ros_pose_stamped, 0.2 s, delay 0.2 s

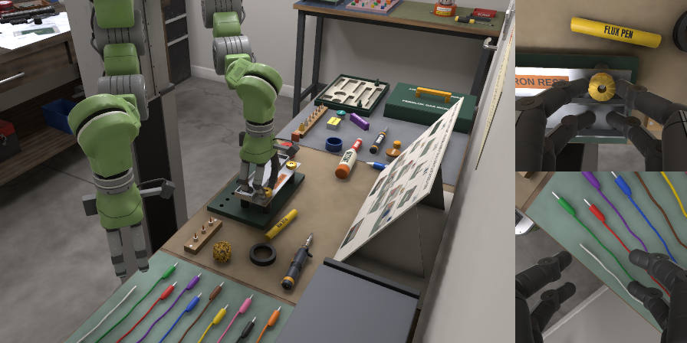R 320 -480 993, 0 0 -100, 75 -66 0, 56, tips 18 -36 147, 18 36 147, -18 36 147, -18 -36 146. L 386 -130 940, 1 0 -100, 3 -100 0, 21, tips 18 19 146, 18 -18 147, -18 -13 145, -18 13 145. Base. Camera 792 -871 1551, -40 73 -56, 87 49 1
right_pose: {position: {x: 0.3197, y: -0.4797, z: 0.9932}, orientation: {x: -0.912, y: -0.411, z: -0.001, w: 0.001}}
right_gripper: {position: 0.0556}
right_thumb: {thumb_x: 0.0184, thumb_y: -0.0360, thumb_z: 0.1468}
right_index: {index_x: 0.0184, index_y: 0.0356, index_z: 0.1468}
right_middle: {middle_x: -0.0184, middle_y: 0.0362, middle_z: 0.1465}
right_ring: {ring_x: -0.0184, ring_y: -0.0360, ring_z: 0.1464}
left_pose: {position: {x: 0.3865, y: -0.1304, z: 0.9396}, orientation: {x: -1.000, y: -0.013, z: -0.005, w: 0.002}}
left_gripper: {position: 0.0213}
left_thumb: {thumb_x: 0.0183, thumb_y: 0.0191, thumb_z: 0.1465}
left_index: {index_x: 0.0184, index_y: -0.0182, index_z: 0.1467}
left_middle: {middle_x: -0.0184, middle_y: -0.0128, middle_z: 0.1448}
left_ring: {ring_x: -0.0184, ring_y: 0.0133, ring_z: 0.1448}
base: {forward: 0.0000, left: 0.0000, turn_left: 0.000}

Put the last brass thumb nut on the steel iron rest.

right_pose: {position: {x: 0.3197, y: -0.4798, z: 0.9931}, orientation: {x: -0.912, y: -0.411, z: -0.001, w: 0.001}}
right_gripper: {position: 0.0555}
right_thumb: {thumb_x: 0.0184, thumb_y: -0.0354, thumb_z: 0.1468}
right_index: {index_x: 0.0184, index_y: 0.0355, index_z: 0.1469}
right_middle: {middle_x: -0.0184, middle_y: 0.0363, middle_z: 0.1465}
right_ring: {ring_x: -0.0184, ring_y: -0.0356, ring_z: 0.1471}
left_pose: {position: {x: 0.3860, y: -0.1304, z: 0.9390}, orientation: {x: -1.000, y: -0.013, z: -0.004, w: 0.002}}
left_gripper: {position: 0.0273}
left_thumb: {thumb_x: 0.0183, thumb_y: 0.0229, thumb_z: 0.1467}
left_index: {index_x: 0.0184, index_y: -0.0208, index_z: 0.1471}
left_middle: {middle_x: -0.0184, middle_y: -0.0169, middle_z: 0.1453}
left_ring: {ring_x: -0.0184, ring_y: 0.0176, ring_z: 0.1457}
base: {forward: 0.0001, left: 0.0000, turn_left: 0.000}
